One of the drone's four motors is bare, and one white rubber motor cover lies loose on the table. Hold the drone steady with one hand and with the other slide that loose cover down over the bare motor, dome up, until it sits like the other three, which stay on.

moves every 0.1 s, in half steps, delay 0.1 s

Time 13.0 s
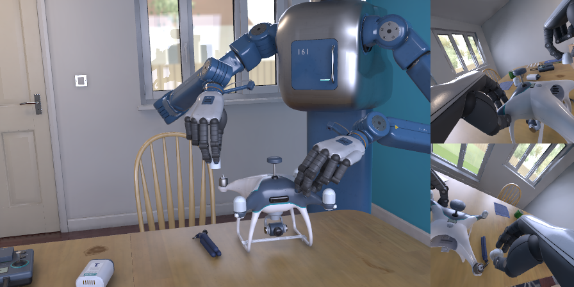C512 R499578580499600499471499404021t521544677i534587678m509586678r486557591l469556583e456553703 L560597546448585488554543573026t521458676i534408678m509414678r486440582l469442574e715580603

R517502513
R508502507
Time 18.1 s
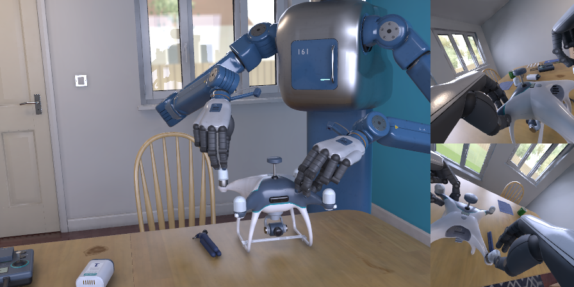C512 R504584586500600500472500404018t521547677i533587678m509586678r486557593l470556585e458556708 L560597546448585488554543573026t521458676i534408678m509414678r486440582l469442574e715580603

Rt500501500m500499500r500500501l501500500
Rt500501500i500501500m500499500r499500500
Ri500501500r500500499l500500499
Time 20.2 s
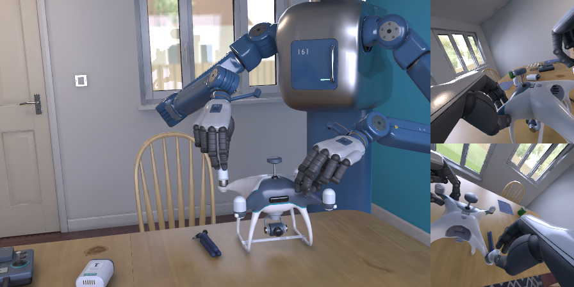C512 R504585586500600500472500404011t522551676i533584677m509582677r486557590l470556581e458556708 L560597546448585488554543573026t521458676i534408678m509414678r486440582l469442574e715580603

R500516503r499501496l500501497e497496500
R500516503m500499500r499501496l500501497
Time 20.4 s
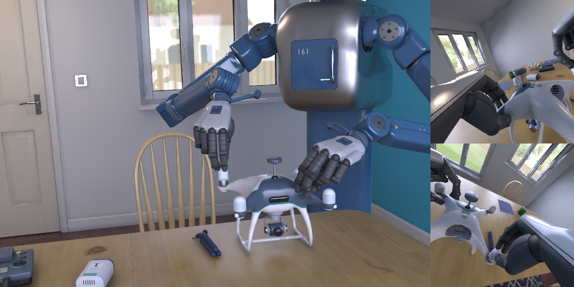C512 R504586586500600500472500404008t522553675i533583677m509582677r486557587l470557579e458557709 L560597546448585488554543573026t521458676i534408678m509414678r486440582l469442574e715580603

R498516501l500501497
R501518502i500500501r500501497l500501497
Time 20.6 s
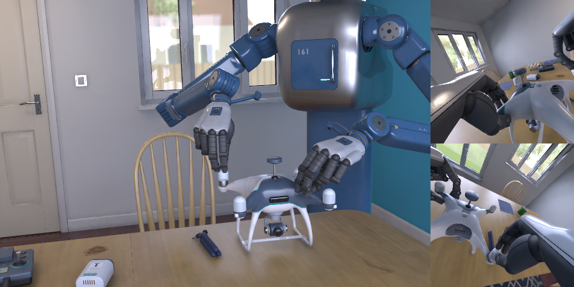C512 R504587586500600500471500404007t522554675i533583677m509582677r486558585l470558577e458556709 L560597546448585488554543573026t521458676i534408678m509414678r486440582l469442574e715580603

R501520502t500501500r500502498
R502520503i500499500m500499500
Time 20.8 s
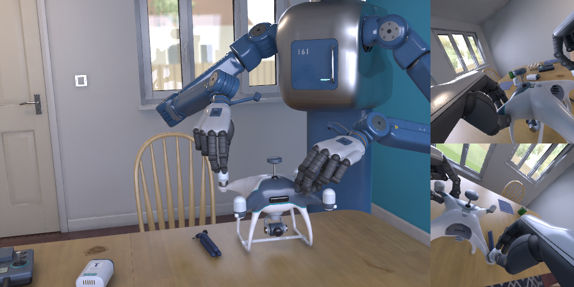C512 R503588586500600500471500404007t522554675i533583677m509581677r486558583l469558575e458557709 L560597546448585488554543573026t521458676i534408678m509414678r486440582l469442574e715580603

R501518504
R501516504t500499500i500499500l501500501
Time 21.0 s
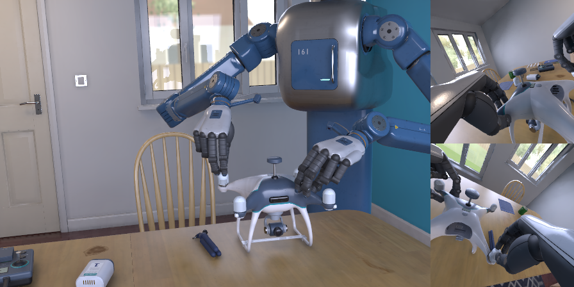C512 R504590586500600500471500404006t521555675i533583677m509581677r486559582l469559574e458557710 L560597546448585488554543573026t521458676i534408678m509414678r486440582l469442574e715580603

R500510503t500498501r500500502l501499502
R500506500t500497501i500501501m500501501r500499503l501499503
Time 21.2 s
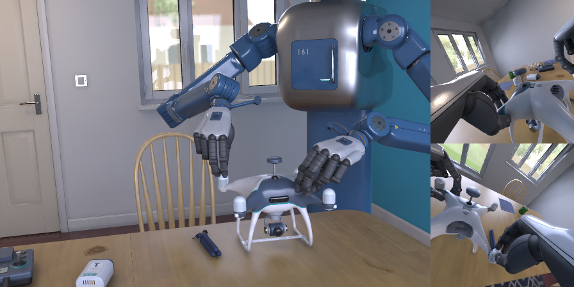C512 R504591586500600500471500404006t521554675i533582677m509580677r486559582l469559574e458558710 L560597546448585488554543573026t521458676i534408678m509414678r486440582l469442574e715580603

R500500500r500499504l501498504
R501490502r500499504l501499504
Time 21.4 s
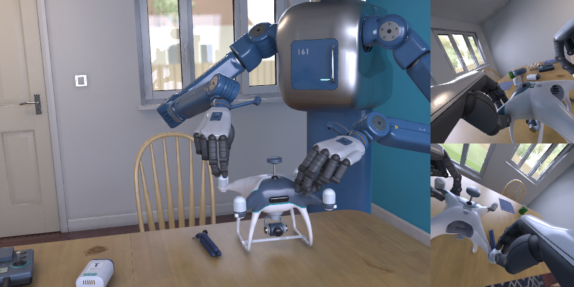C512 R504591586500600500471500404006t521554675i533582677m509580677r486559584l470558576e458558710 L560597546448585488554543573026t521458676i534408678m509414678r486440582l469442574e715580603

R501478502r500499504
R500466500r500499503l500500503
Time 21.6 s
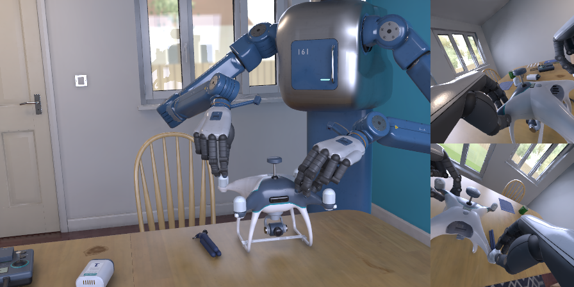C512 R504590586500600500471500404008t521552676i533582678m509581677r486558587l470557579e458557710 L560597546448585488554543573026t521458676i534408678m509414678r486440582l469442574e715580603

R498458501t500497500i500501500m500503500r500499506l500499505
R500458503r500499504l500498504
